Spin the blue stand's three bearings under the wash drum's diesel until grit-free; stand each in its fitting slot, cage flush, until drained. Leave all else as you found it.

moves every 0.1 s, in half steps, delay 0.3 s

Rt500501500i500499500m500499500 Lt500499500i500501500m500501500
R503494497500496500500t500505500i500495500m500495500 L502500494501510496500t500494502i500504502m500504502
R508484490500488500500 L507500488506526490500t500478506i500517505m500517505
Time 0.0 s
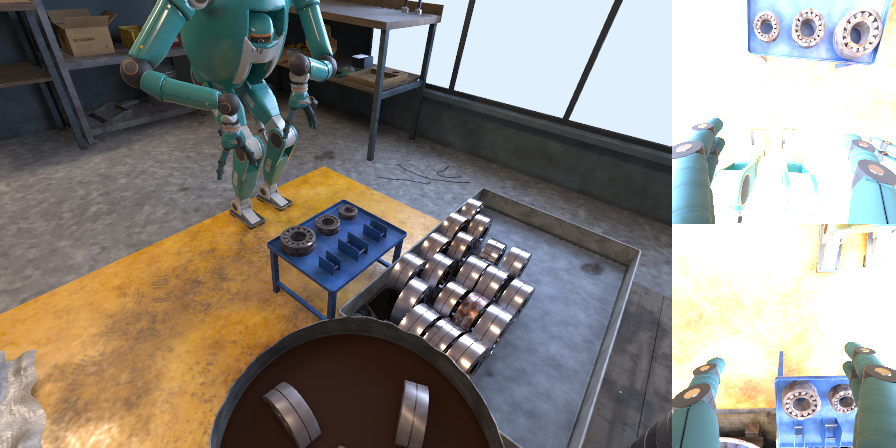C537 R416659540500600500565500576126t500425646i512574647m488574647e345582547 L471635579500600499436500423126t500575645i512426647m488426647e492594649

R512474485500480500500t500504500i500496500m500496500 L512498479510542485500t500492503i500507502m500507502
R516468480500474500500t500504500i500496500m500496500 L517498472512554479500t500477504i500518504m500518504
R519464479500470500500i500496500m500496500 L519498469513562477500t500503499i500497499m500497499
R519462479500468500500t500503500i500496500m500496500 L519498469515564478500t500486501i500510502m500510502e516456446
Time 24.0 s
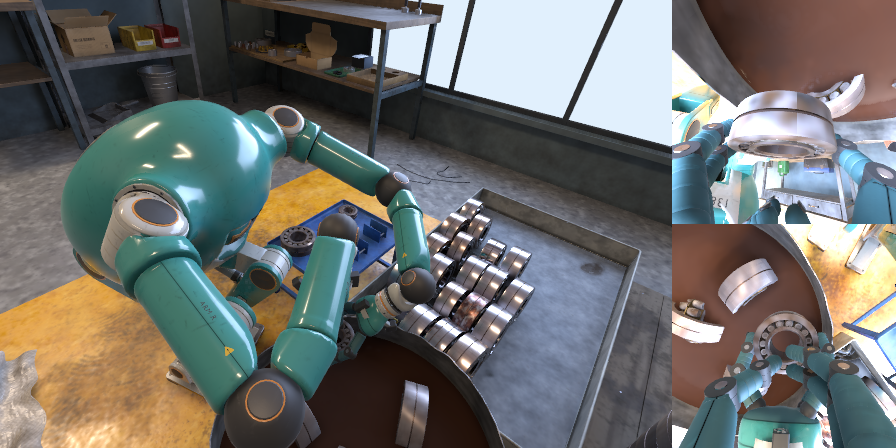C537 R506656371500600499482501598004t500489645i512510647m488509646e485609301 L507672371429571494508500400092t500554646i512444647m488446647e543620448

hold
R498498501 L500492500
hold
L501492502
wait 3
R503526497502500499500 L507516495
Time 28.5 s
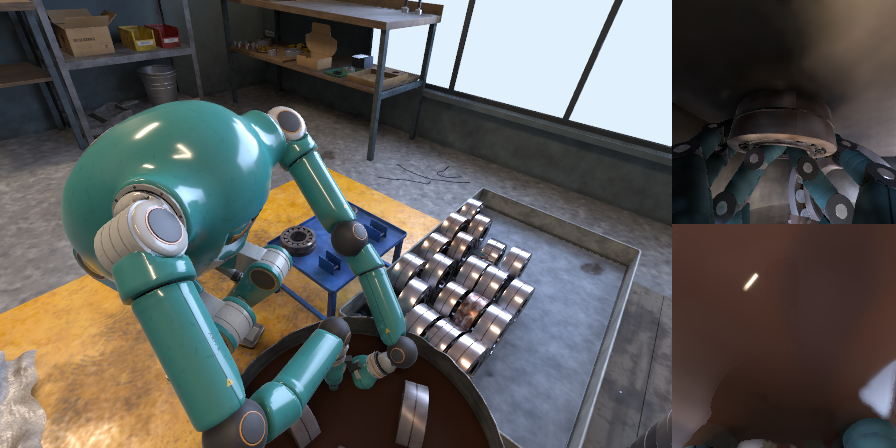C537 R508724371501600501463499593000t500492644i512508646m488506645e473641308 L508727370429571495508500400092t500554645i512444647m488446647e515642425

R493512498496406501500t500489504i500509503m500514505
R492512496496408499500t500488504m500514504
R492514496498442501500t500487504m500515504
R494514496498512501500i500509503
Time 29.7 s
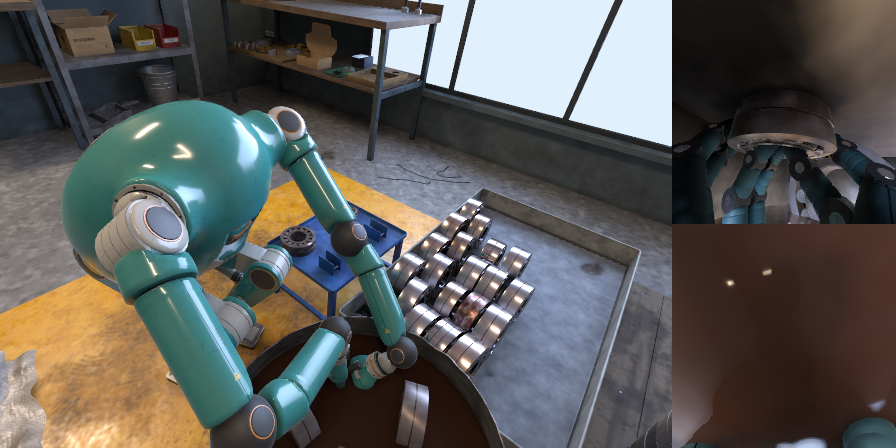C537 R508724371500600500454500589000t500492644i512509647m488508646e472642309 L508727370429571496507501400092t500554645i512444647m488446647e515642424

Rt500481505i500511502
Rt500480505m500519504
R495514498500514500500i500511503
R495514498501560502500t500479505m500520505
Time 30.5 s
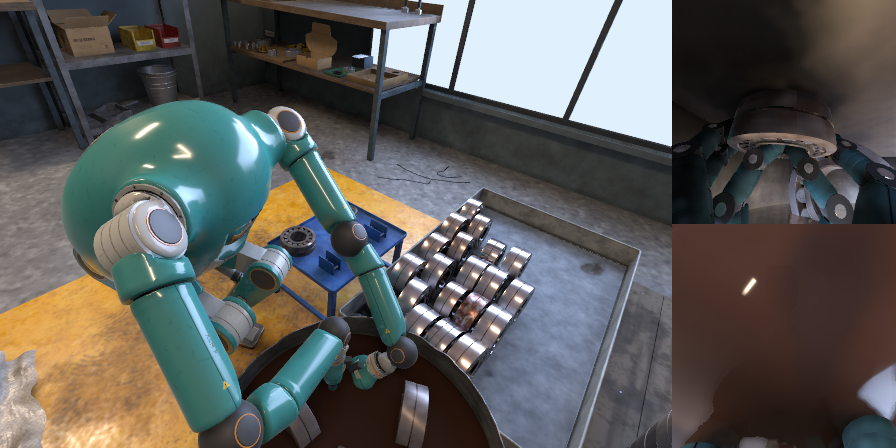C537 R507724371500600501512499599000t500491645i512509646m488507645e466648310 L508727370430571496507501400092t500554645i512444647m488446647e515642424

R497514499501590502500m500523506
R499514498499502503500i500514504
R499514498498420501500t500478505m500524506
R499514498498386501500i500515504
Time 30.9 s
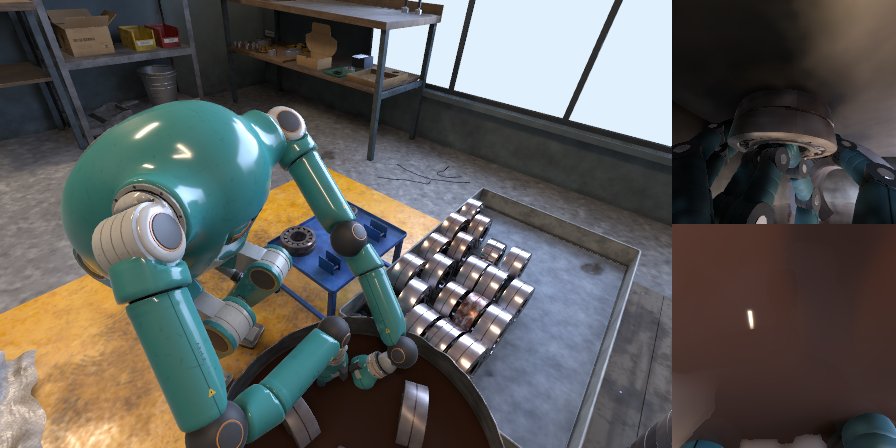C537 R507724371501600501583499556001t500490645i512508646m488507645e459655314 L508727370430571496507501400092t500554645i512444647m488446647e515642424

R497516499498378501500m500525506
R497516499498378501500e540462488
R496516499498378501500i500515504m500526506e542462492
R496516499496378501500i500516504
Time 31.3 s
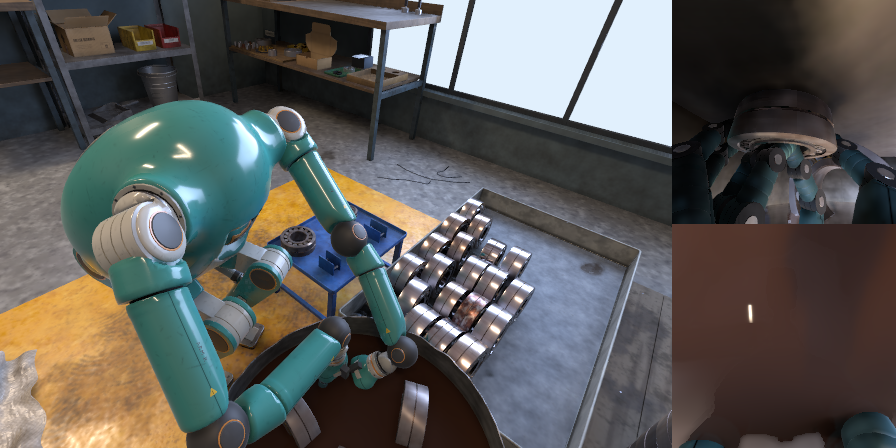C537 R508724371501600501542499591002t500489645i512508646m488507646e465649310 L508727370430571495507501400092t500554645i512444647m488446647e515642424

R496516499496378501500m500527506
R495516498496376501500
R495516498498376501500m500527506
R494516496498378501500m500528506
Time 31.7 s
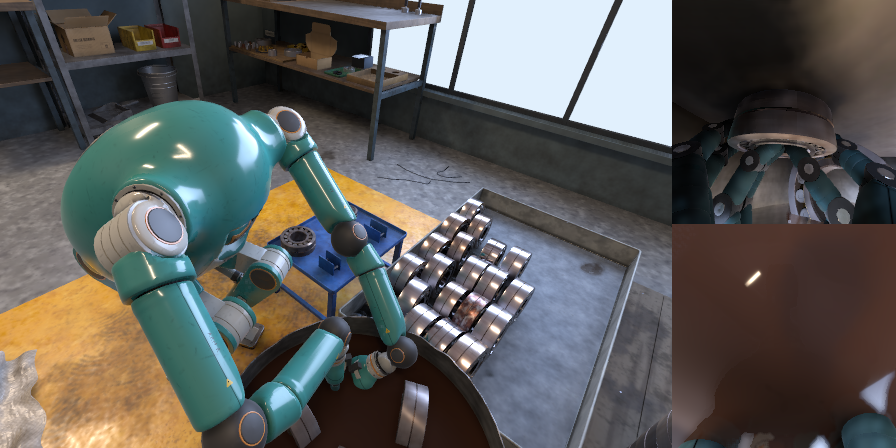C537 R508724371501600501455499589002t500489645i512509646m488508646e474640308 L508727370430571495508501400092t500554645i512444647m488446647e515642424

R494516496496408501500
R494516494496496501500e504502505
R494516494498578501500i500515504m500528505e479524501
R494516494498612501500
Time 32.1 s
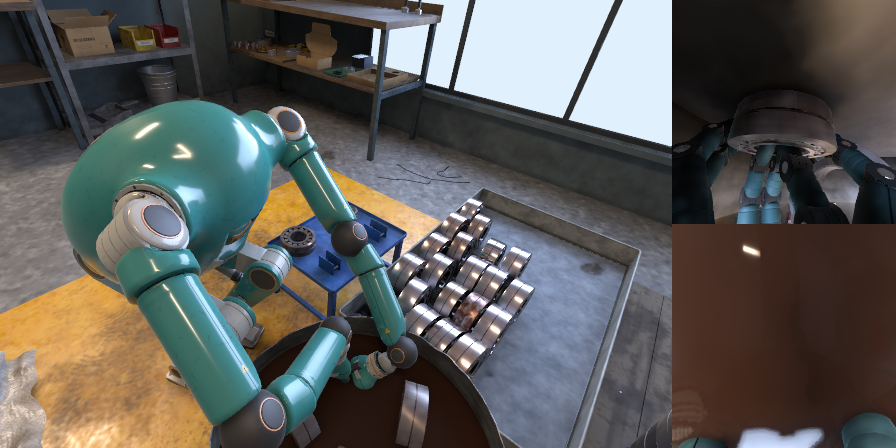C537 R508724371500600502403500523003t500489645i512510646m488509647e480633309 L508727370430571495508501400092t500554645i512444647m488446647e515642424

R494516496499618503500
R495518498501620502500
R495518498500620500500
R495516498501620502500
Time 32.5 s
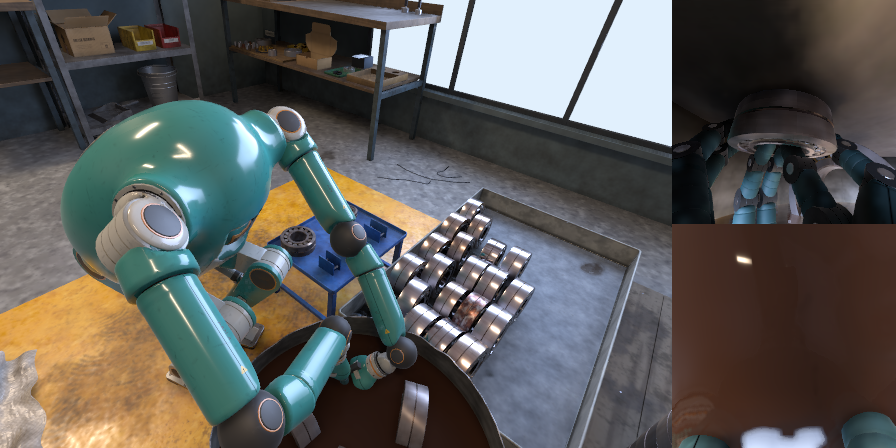C537 R508724371500600501437500578003t500490645i512511647m488510647e475639308 L507727370429571496507501400092t500554645i512444647m488446647e515642424

R496516499501620502500i500513503
R496516499499618503500e466540518
R497516499499618503500i500512503e467540520
R497516499501620502500e462542524
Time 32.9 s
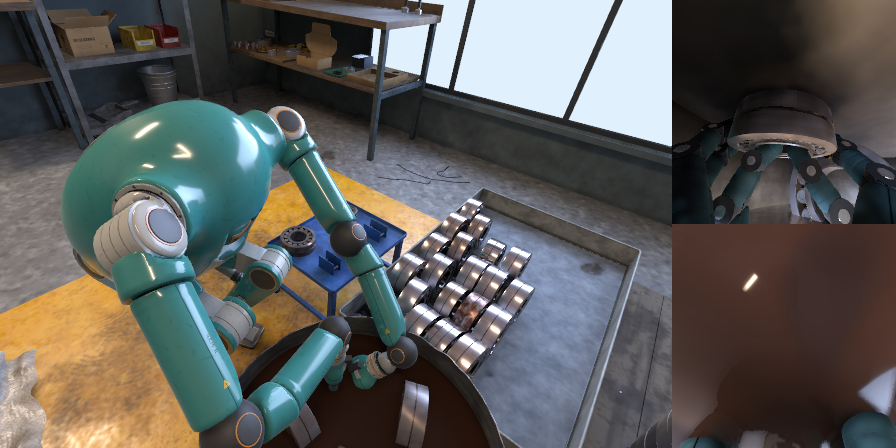C537 R508724370500600501522499598003t500490645i512511647m488510647e466647310 L508727371430571496507501400092t500554645i512444647m488446647e515642424

R497518499500592500500
R497516499498500501500
R499516496498420501500i500511503
R499516498498386501500
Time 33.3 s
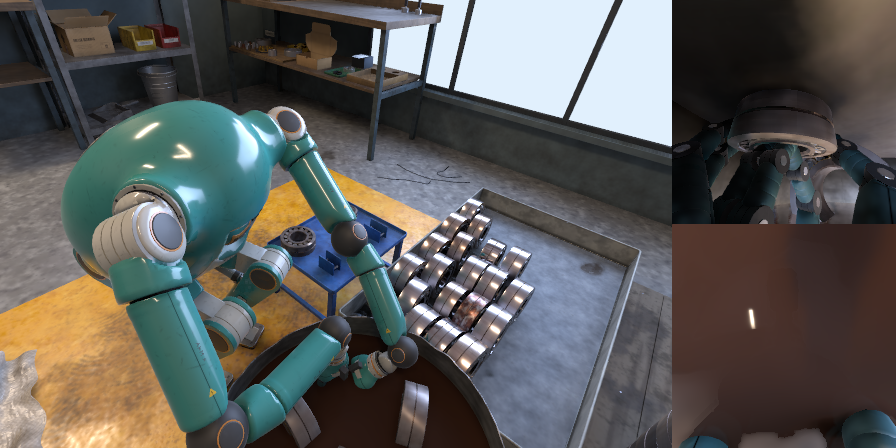C537 R507724371501600501586499551004t500490645i512511647m488510647e459655314 L508727371430571496507501400092t500554645i512444647m488446647e515642424

R497516499498378501500
R496518499498378501500t500479505i500511503
R496518499498378501500e540464494
R496516499496378501500i500510503e542462498
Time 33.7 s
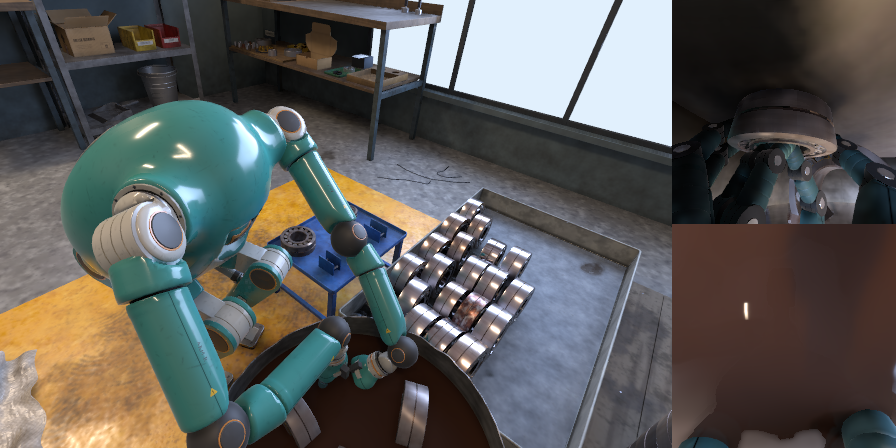C537 R508724370501600501542499591004t500489645i512511647m488510647e466648310 L508727370430571495507501400092t500554645i512444647m488446647e515642424

R496516499496378501500e539466501
R496518499496378501500
R493518498496378501500
R492518496496378501500t500480505i500509503
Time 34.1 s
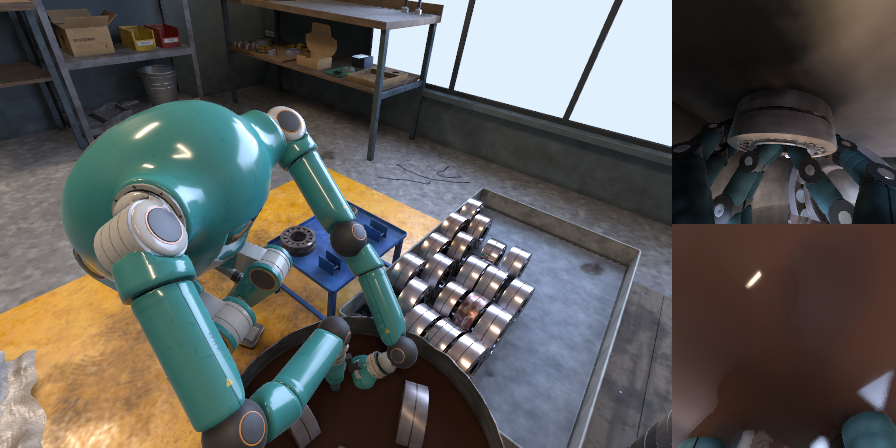C537 R508724371501600501455500589004t500489645i512511647m488510647e474639308 L508727370430571495507501400092t500553645i512444647m488446647e515642424

R492518494498406501500
R494518494498496501500m500527504
R494518494498578501500
R494518496498612501500i500508502
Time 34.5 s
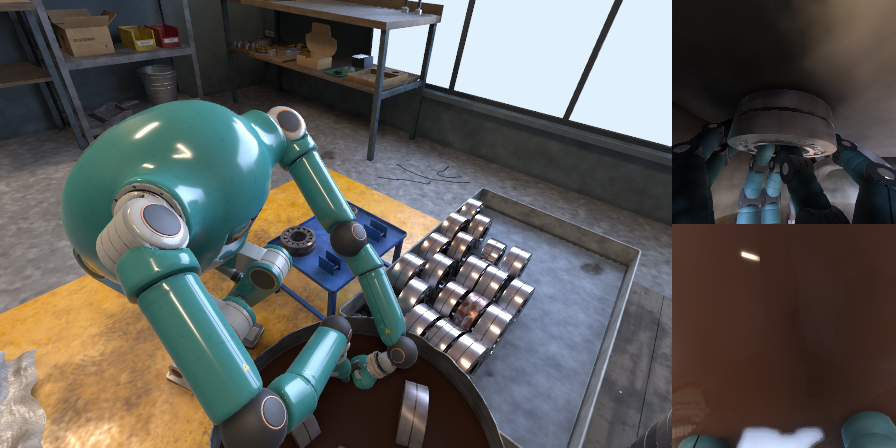C537 R508724371500600501403500524004t500489645i512511647m488510647e480633309 L508727370429571495508501400092t500554645i512444647m488446647e515642424

R494518496499618503500e467540503
R494518496501618502500m500526505e468538505
R495518498500620500500t500480505i500507502
R496518499500620500500m500525505
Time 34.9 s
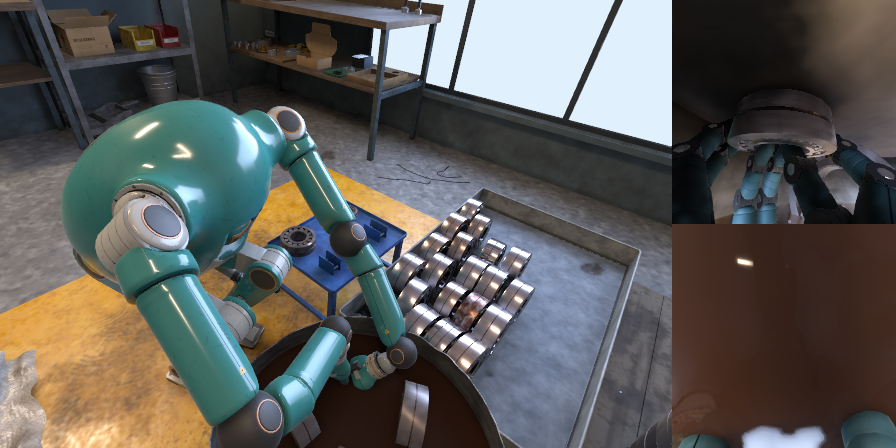C537 R508724371500600501429500571005t500490645i512511647m488511646e475639308 L507727370429571496507501400092t500554645i512444647m488446647e515642424

R496518499501618502500
R496518499501618502500i500506502
R496518499499620503500
R497518497501620502500e464540523
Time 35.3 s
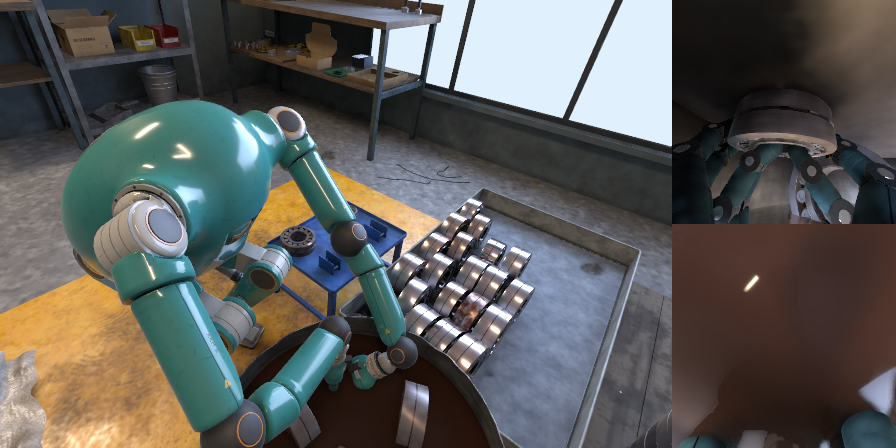C537 R508724371501600501511499599005t500490645i512511647m488511646e467647310 L508727371430571496507501400092t500553645i512444647m488446647e515642424

R497518497501590502500i500505501m500524505
R499518496499502503500m500524506
R499518496498422501500
R499518496500386500500t500481505i500505501
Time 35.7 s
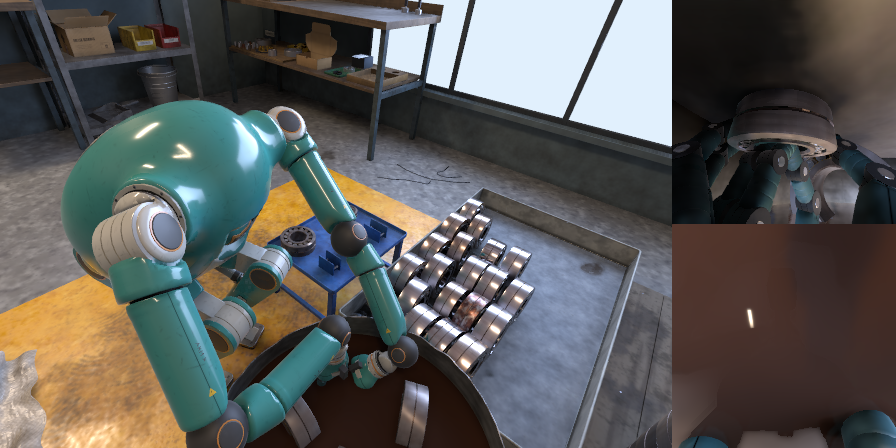C537 R507724371501600501582499557005t500490645i512512647m488511646e460654314 L508727371430571496507501400092t500554645i512444647m488446647e515642424

R497518499498378501500i500505501
R496518499498378501500t500482505
R496518499499378503500i500505502m500525505e538462493
R496518499499378503500t500483505i500505502e541462496 Le495496493
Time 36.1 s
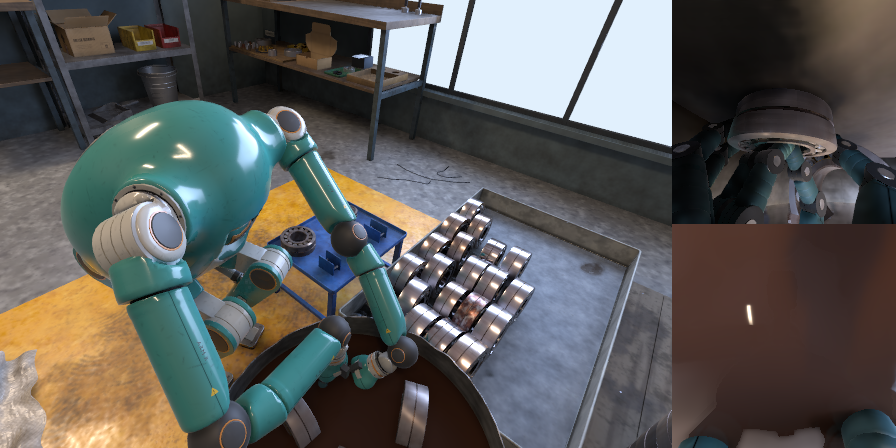C537 R508724370501600500531499595005t500488645i512511647m488510647e466648310 L508727370430571495507501400092t500554645i512444647m488446647e515642424

R495518498498378501500 Le501498496
R495518498496378501500t500484504 Le504498501
R495518498496378501500 Le507498502
R495518498496378501500t500484504i500504502 Le507498502
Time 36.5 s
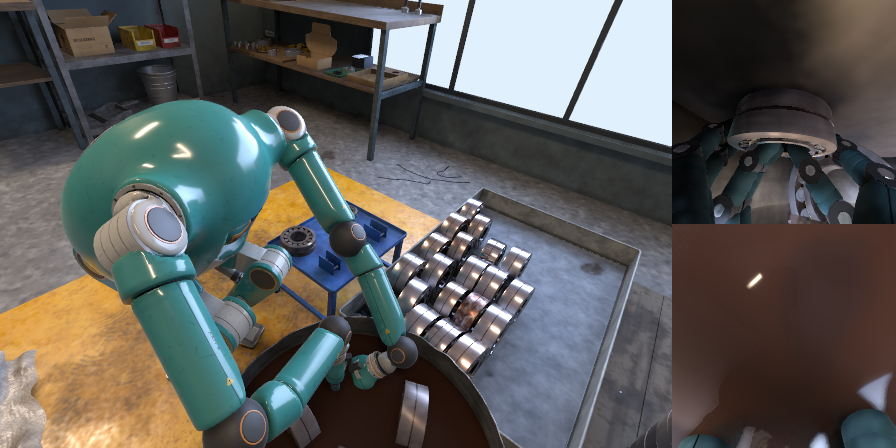C537 R508724371501600502446499584005t500488646i512510647m488510647e474639308 L508727370429571496507501400092t500554645i512444647m488446647e514642423

R494518496496406501500 Le507498502
R494518494499496503500t500485504 Le507498502
R494518494499578503500 Le509498501
R494518494498612501500t500485504
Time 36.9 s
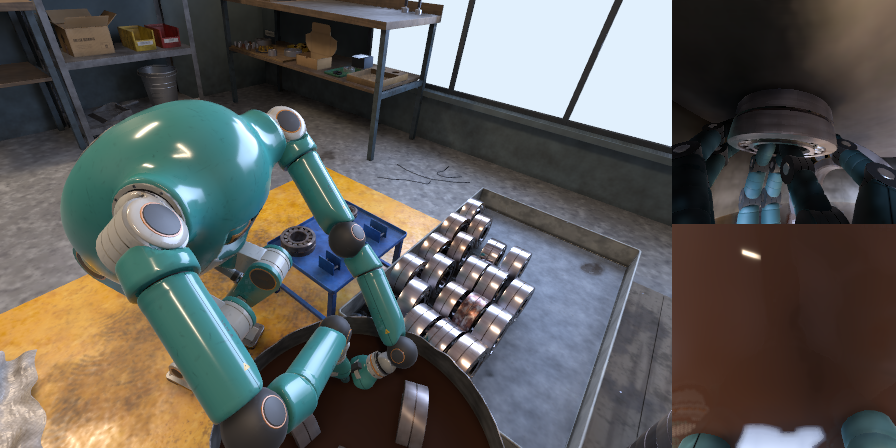C537 R508724371501600501403500524005t500488646i512510647m488510647e481632309 L508727370429571495507501400092t500554645i512444647m488446647e514642423

R494518496498618501500t500485504m500524504
R495518498499620503500
R495518498499604503500i500503501
R495518498500560500500t500485504
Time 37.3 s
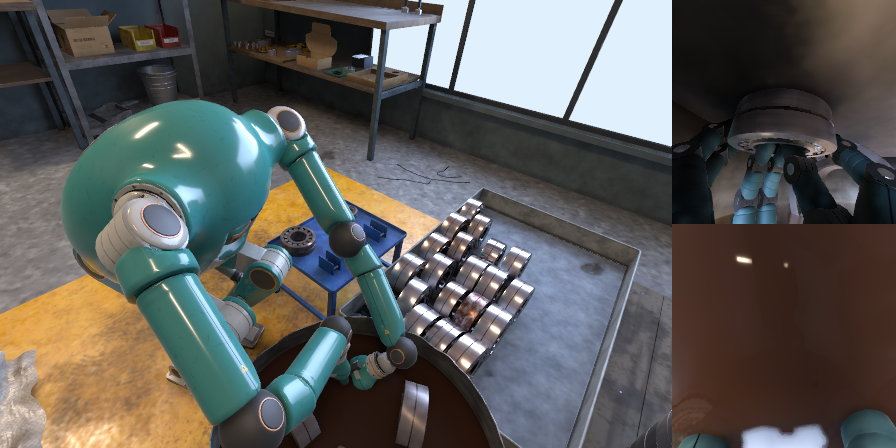C537 R508724371501600501429500571005t500489645i512511647m488510647e475638308 L507727370429571496507501400092t500554645i512444647m488446647e514642423

hold
Ri500502500
R497518499499500503500m500523504
hold
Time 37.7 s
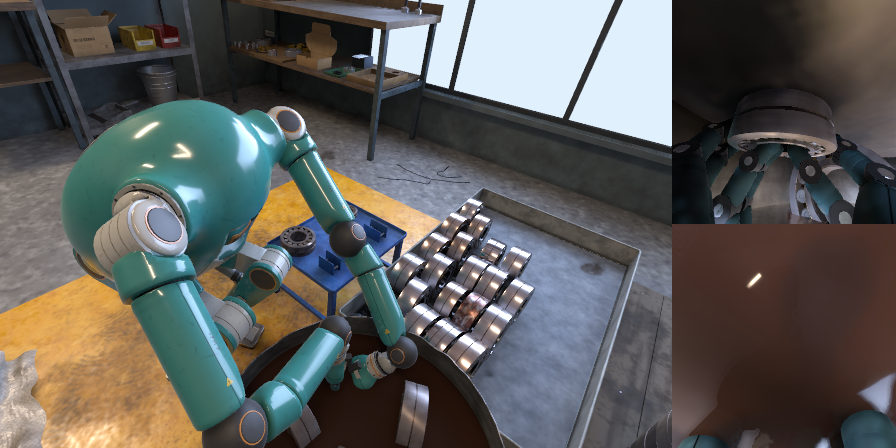C537 R508724371501600501482499598005t500489645i512511647m488511647e470643309 L508727371430571496507501400092t500554645i512444647m488446647e514642424

Rm500523505
R496518499498514501500t500486504
R496518499499558503500
R496518499501598502500
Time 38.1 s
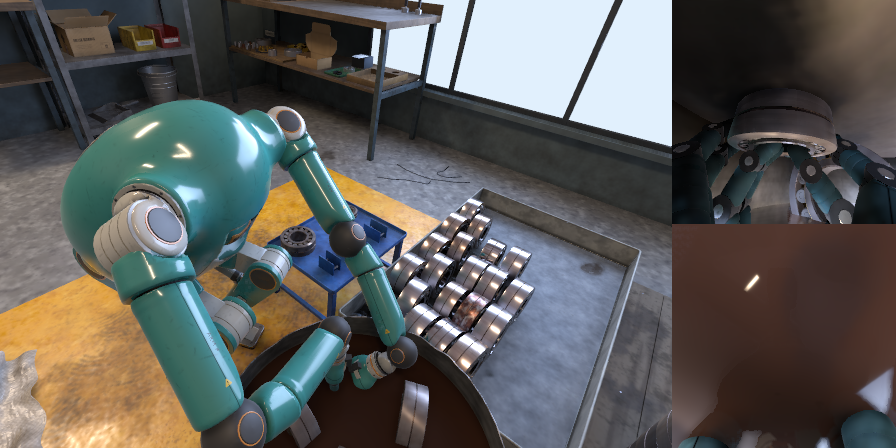C537 R508724371500600501482499598004t500489645i512510647m488510646e470643309 L508727371430571496507501400092t500553645i512444647m488446647e514642424

R497518499501616502500i500502501m500522506e465540516
R497518497499620503500t500486505e467540520
R497518497499620503500e462542524
R497518497501590502500
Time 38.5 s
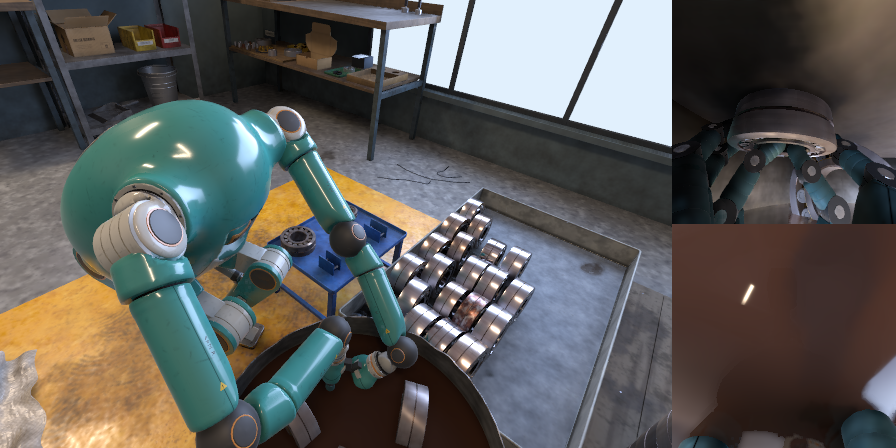C537 R508724371501600501543499590004t500490645i512511647m488511647e465649311 L508727371430571496507501400092t500553645i512444647m488446647e515642424

R497518497501502502500i500501500
R499518496498420501500
R499518496498386501500i500501500m500522505
R497518499498380501500
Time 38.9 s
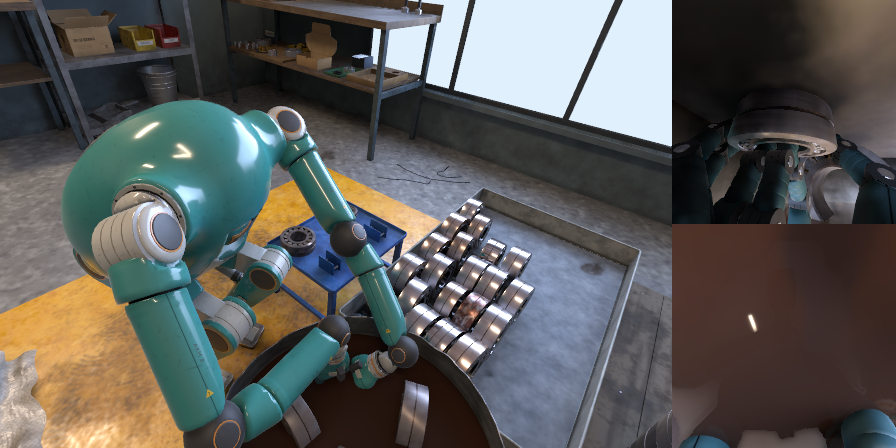C537 R507724371501600501585499552004t500489646i512511647m488510647e460654313 L508727371430571496507501400092t500554645i512444647m488446647e515642424

R496518499498378501500
R496518499499378503500e542462492
R496518499497378503500t500488503
R495518498496378501500m500523505
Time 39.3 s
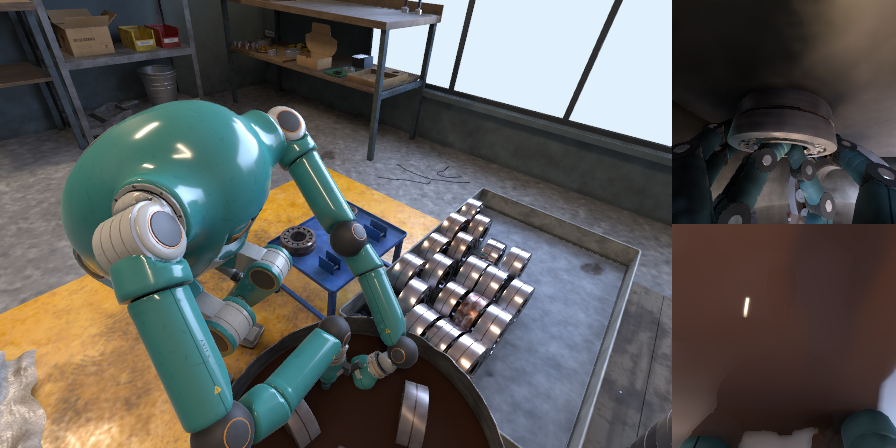C537 R508724371502600501510499600004t500488646i512509646m488509647e468646309 L508726370430571495507501400092t500553645i512444647m488446647e515642424

R495518498496376501500
R495518498496378501500t500489503
R495518498496378501500i500503501m500523504
R494518496496408501500i500503502
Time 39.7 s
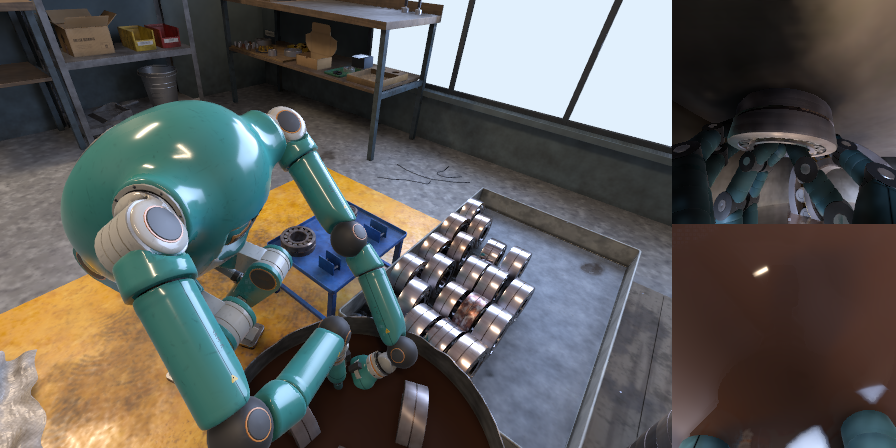C537 R508724371501600501428500569004t500489646i512509646m488509647e476638308 L508726370429571496507501400092t500553645i512444647m488446647e515642424

R494518494499496503500
R492518494499576503500
R494516496498612501500t500488503e472536504
R495516498498618501500i500503501
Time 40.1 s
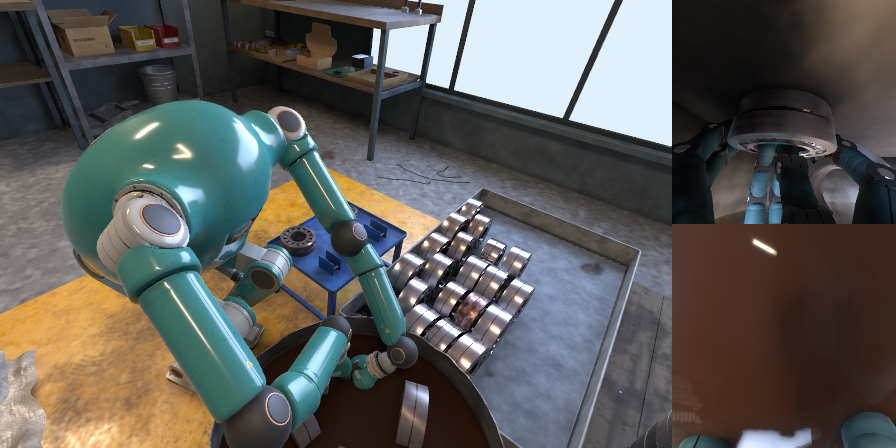C537 R508724371500600501402500519003t500489645i512509646m488510646e480633308 L508726370429571495507501400092t500553645i512444647m488446647e515642424

R495516498499618503500
R495516498501620502500i500503501
R496516499500620500500t500487504m500521505
R496516499499618503500t500486504m500520505
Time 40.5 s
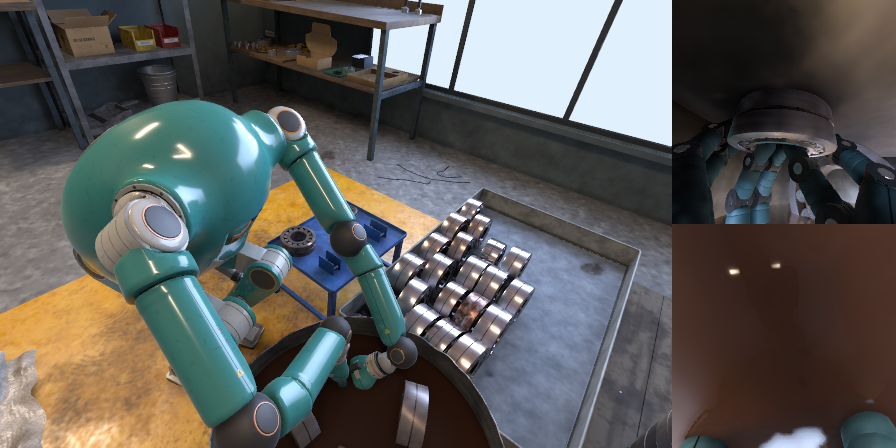C537 R508724371500600501446499584003t500490645i512510647m488511647e473640308 L508726370429571496507501400092t500553645i512444647m488446647e515642424

R496516499499618503500i500503500
R498516501501620502500e465540521
R497516499501620502500e466540523
R497516497499590503500t500486504m500520505e471532521
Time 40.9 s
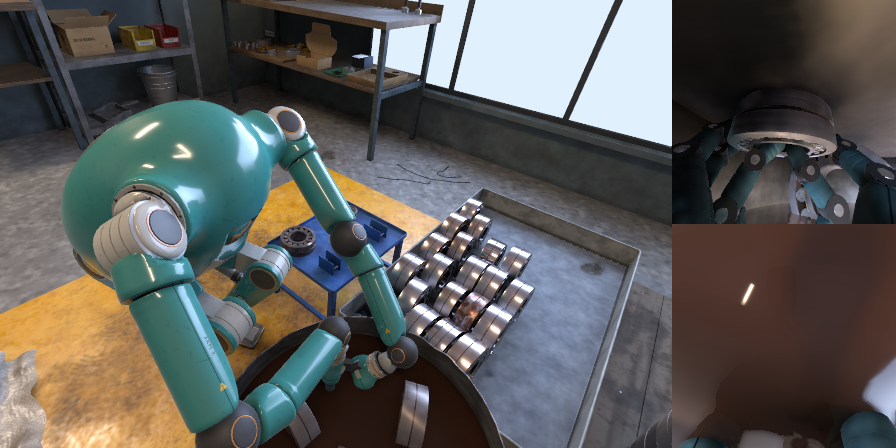C537 R507724370500600501532499595003t500490645i512510647m488511647e465649311 L508726371430571496507501400092t500553645i512444647m488446647e515642424

R499516496499502503500e499504504
R499516496498420501500i500503501e526476489
R499516498498386501500m500520505e537466485
R497516499498378501500e538464489
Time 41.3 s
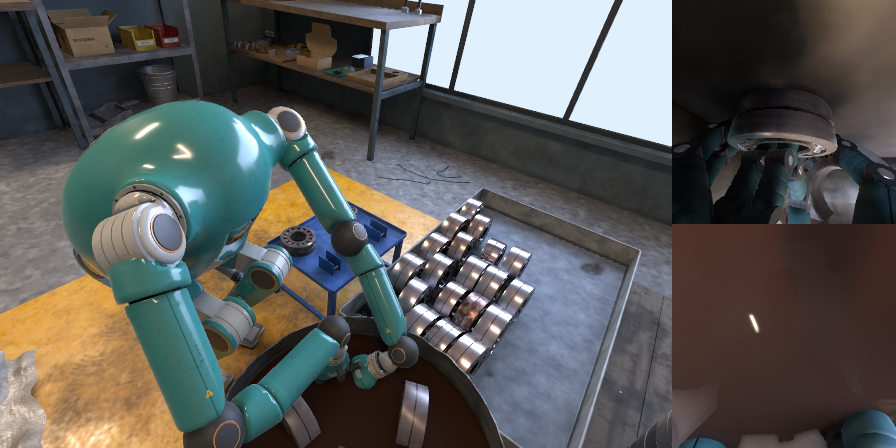C537 R507724371501600501585499552003t500490645i512510646m488510647e461654313 L508726371430571496507501400092t500553645i512444647m488446647e515642424

R497516499498378501500t500487504
R496516499498378501500
R496516499496378501500i500505502
R496516499496378501500m500521505
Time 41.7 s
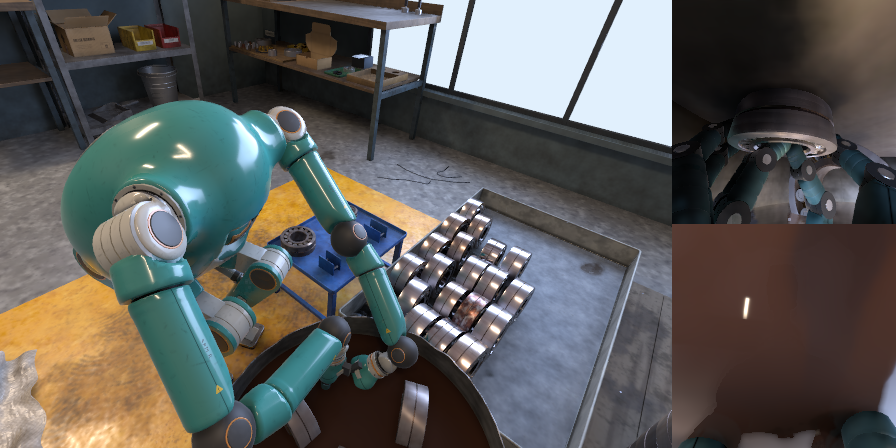C537 R508724370501600501520499598003t500489645i512509646m488509647e468645309 L508726370430571495507501400092t500554645i512444647m488446647e515642424

R496516499496378501500
R495516498496378501500i500505502
R494516496496378501500i500506503e539466508
R494516496496408501500t500488504
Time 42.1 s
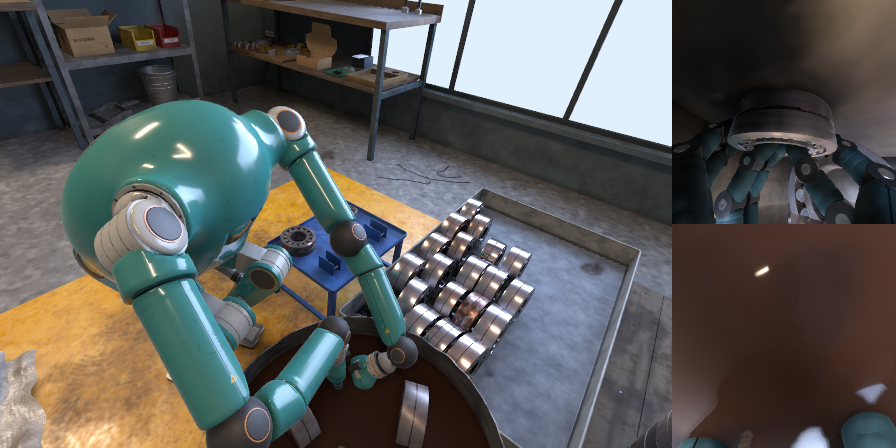C537 R508724371501600501428500569003t500489645i512509646m488509647e476638308 L508726370429571496507501400092t500553645i512444647m488446647e515642424

R494516496498496501500
R494518496499578503500
R494518496499612503500t500488504i500506502m500521505
R495518498498618501500
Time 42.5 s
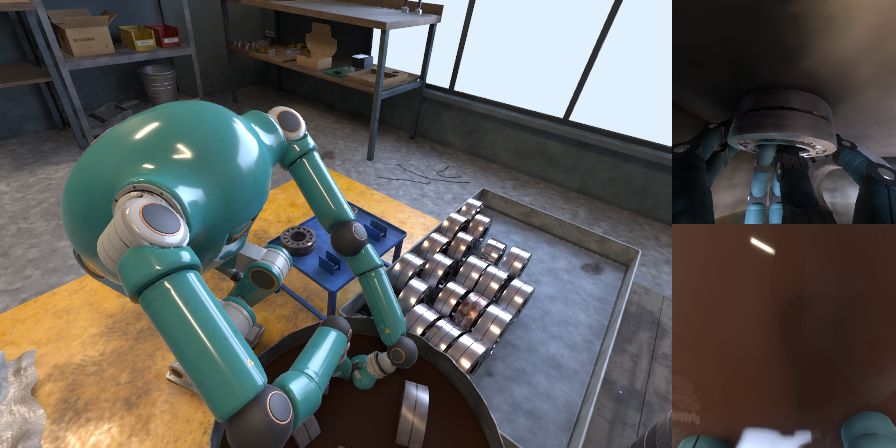C537 R508724371500600501403500525004t500489645i512509647m488510647e480633308 L508726370429571496507501400092t500553645i512444647m488446647e515642424

R495518498498618501500
R495518498501620502500m500520504
R496518499501620502500m500519504e465540510
R496518499499620503500i500505501
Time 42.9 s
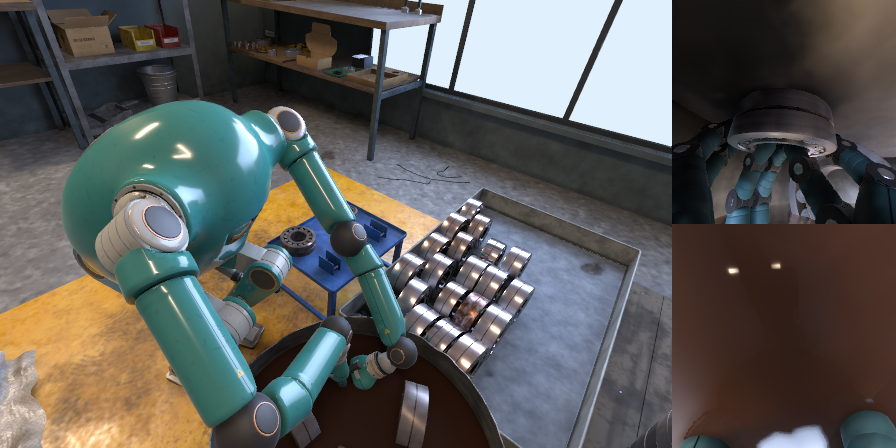C537 R508724371500600501456500590004t500490645i512510647m488511647e473641308 L508727371430571496507501400092t500553645i512444647m488446647e515642424

R496518499499618503500t500487504
R497518499499618503500m500519504
R497516499499620503500
R497518497500590500500
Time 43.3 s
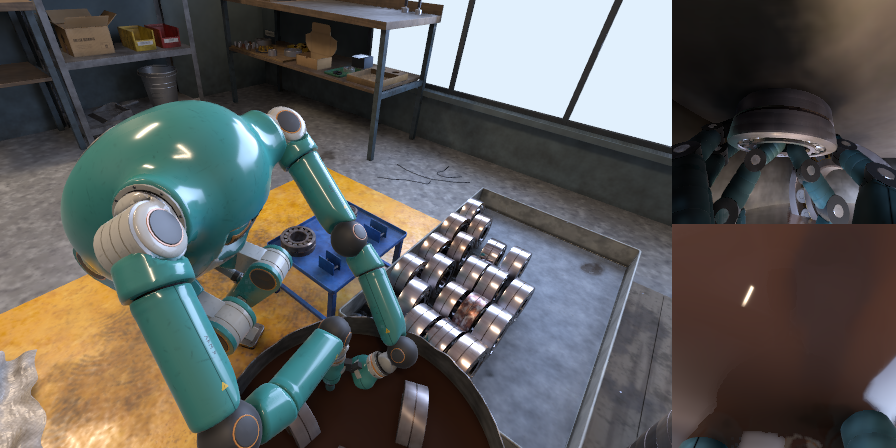C537 R508724371500600501533499594004t500490645i512510647m488511647e465649310 L508727371430571496507501400092t500553645i512444647m488446647e515642424

R499518496500502500500m500518504
R499516496498420501500e530472487
R499516496498386501500i500505501
R497516499498378501500i500505501
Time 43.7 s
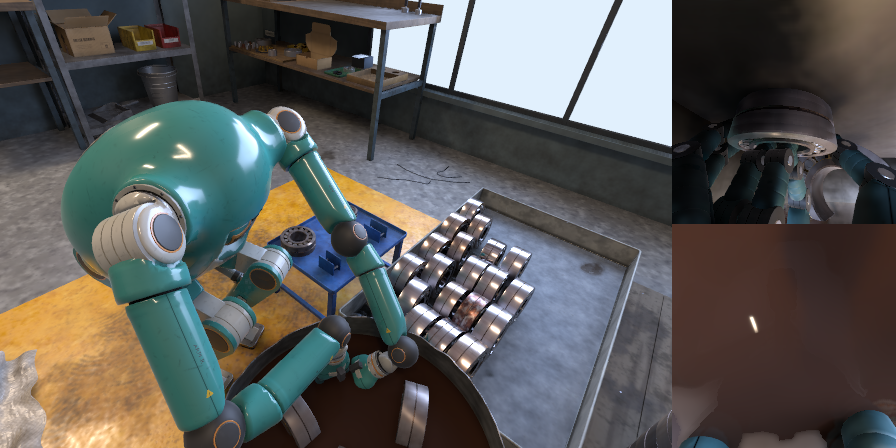C537 R507724371501600501585499552004t500490645i512510647m488510647e460654313 L508727371430571496507501400092t500553645i512444647m488446647e515642424

R497516499498378501500t500487504
R497516499498378501500
R496516499496378501500t500487504
R496516499496378501500e540466501
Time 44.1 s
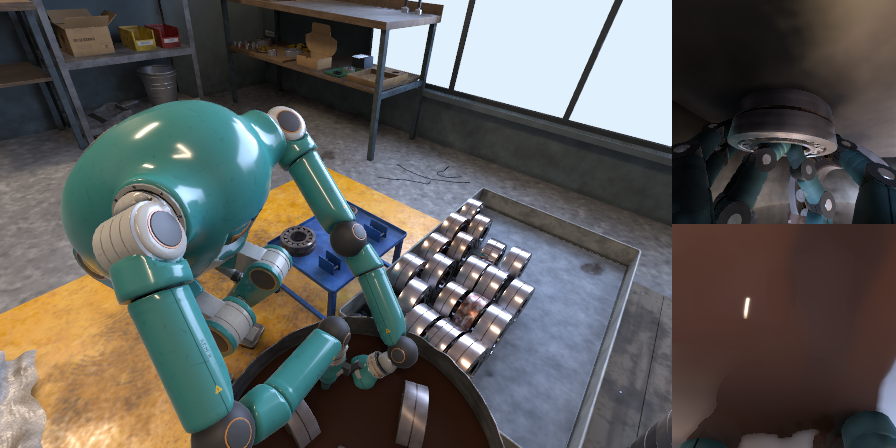C537 R508724371501600501520499598003t500489645i512510646m488510647e468645309 L508726370430571496507501400092t500553645i512444647m488446647e515642424

R496516499496378501500e539464503
R495516498498378501500i500506503
R494516496498378501500
R494516496496408501500
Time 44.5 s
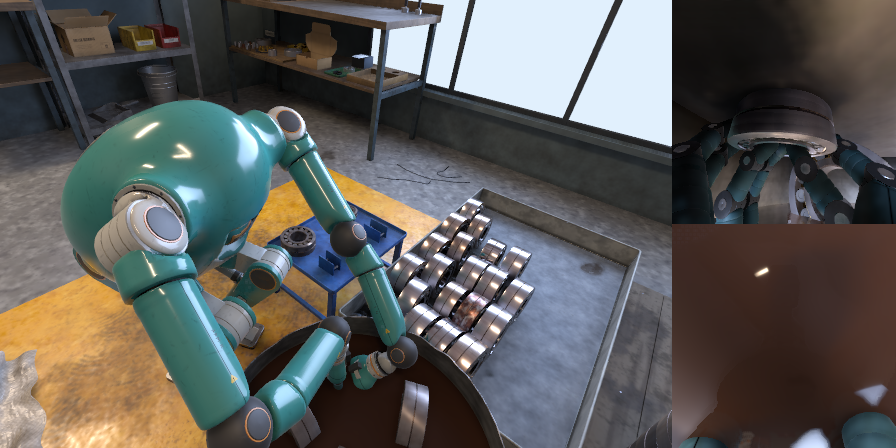C537 R508724371501600501436500577003t500489646i512510646m488510647e476637308 L508727370429571496507501400092t500553645i512444647m488446647e515642424

R494516496496496501500
R494516496498578501500t500487503
R494518496500612500500
R495518498500618500500e467540503
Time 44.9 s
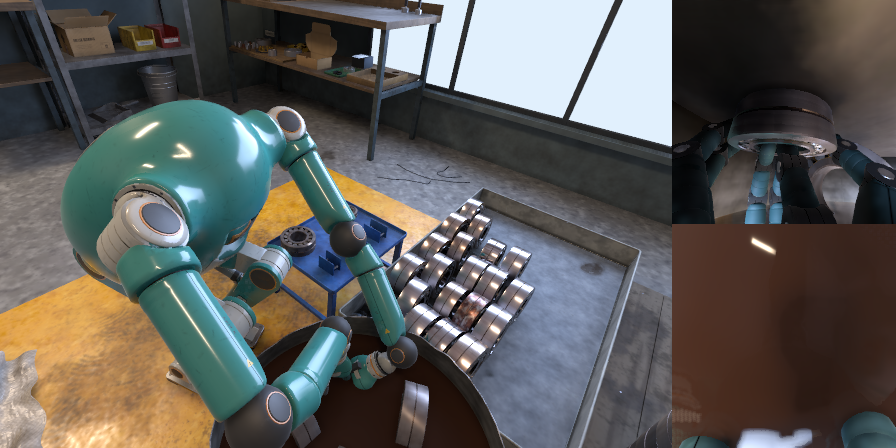C537 R508724371500600501402500519003t500489646i512509647m488510647e480633309 L508726370429571495507501400092t500553645i512444647m488446647e515642424

R495516498498618501500m500518505
R495516498499604503500
R495516498500560500500
R496516499498520501500
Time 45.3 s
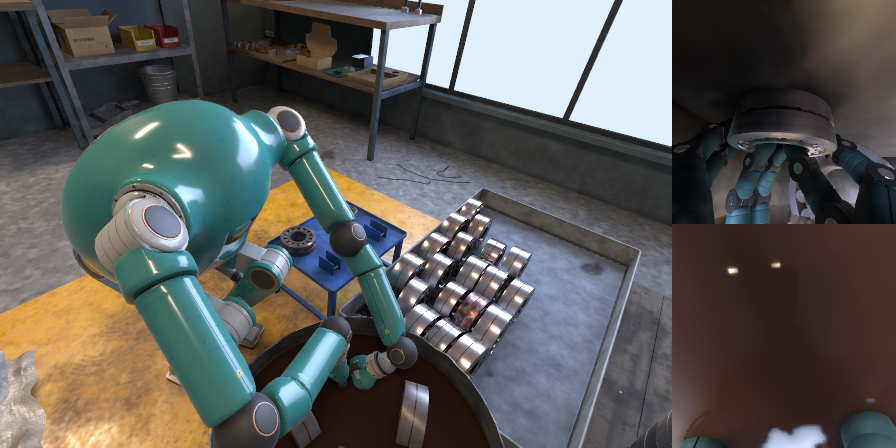C537 R508724371500600501446499584003t500490645i512510647m488510647e474640308 L508726370429571496507501400092t500553645i512444647m488446647e515642424

hold
hold
R497518499500548500500
R497518499501598502500
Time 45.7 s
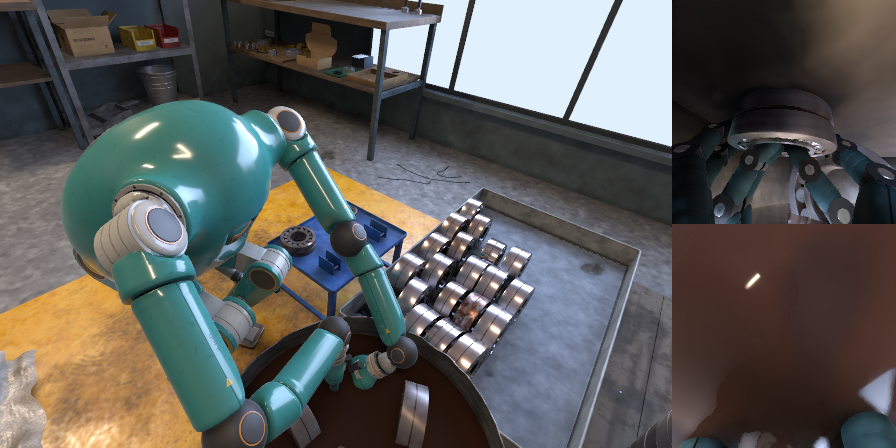C537 R508724371500600501482499598004t500490645i512510647m488510647e471643309 L508726370430571496507501400092t500553645i512444647m488446647e515642424

R496516499499618503500i500506501
R497516499499620503500e465542521
R497518499499618503500m500517504e466540523
R499516496499602503500e467536522
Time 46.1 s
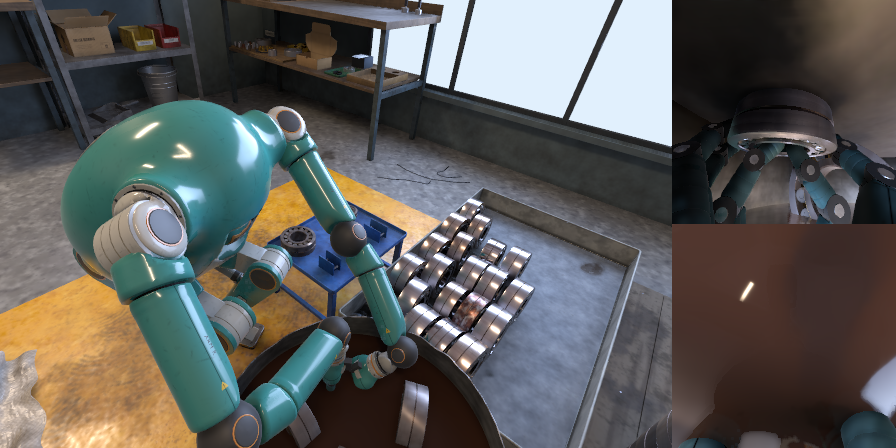C537 R507724371501600501539499592003t500489645i512510647m488510647e465648310 L508726371430571496507501400092t500553645i512444647m488446647e515642424

R499516496499520503500e492510507
R499516496498432501500e522480490
R499516496498390501500t500487504e535466484
R497516499498380501500i500507502e538464487
